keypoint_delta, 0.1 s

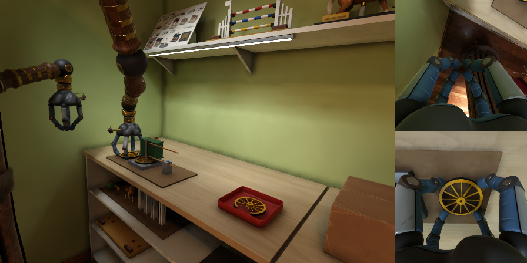R -367 369 1151, 0 100 0, -6 0 100, 104, tips 0 -62 179, 61 0 178, -1 62 178, -62 0 178. L -634 211 1026, 0 100 0, 90 0 44, 16, tips 0 19 178, 18 1 177, 1 -17 177, -18 1 177. Base. Camera 1185, 1 19 98, 100 -5 0

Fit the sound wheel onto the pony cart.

R500501500498499515500499483t500527492i462500487m501461487r539500487 L500500500486500494513500507t500490495i487500493m500512493r513501493 B500500500
